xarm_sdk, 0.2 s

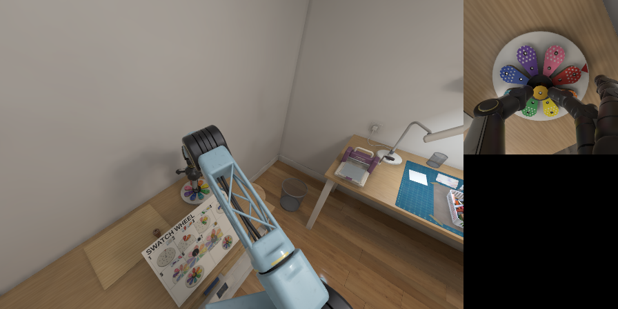R 851 260 857, -1 1 -100, 100 -7 -1, 24, tips 0 -25 176, 30 101 173, 0 22 177, -30 100 174. Base. Camera 24 188 1757, 77 -15 -63, -19 -98 0
arm.set_servo_cartesian([851.0, 260.4, 857.3, -179.6, -0.4, 86.0])
arm.set_gripper_position(132)
arm.move_thumb(0.0, -25.2, 175.6)
arm.move_index(30.3, 101.2, 173.4)
arm.move_middle(0.0, 21.9, 177.4)
arm.move_ring(-30.3, 100.5, 174.2)
base.move(0.0, 0.0, 0.0)

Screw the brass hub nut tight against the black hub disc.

arm.set_servo_cartesian([851.9, 259.4, 857.1, -179.7, 0.2, 61.0])
arm.set_gripper_position(51)
arm.move_thumb(0.0, -8.0, 169.5)
arm.move_index(30.3, 95.7, 175.9)
arm.move_middle(0.0, -2.4, 167.1)
arm.move_ring(-30.3, 98.9, 175.1)
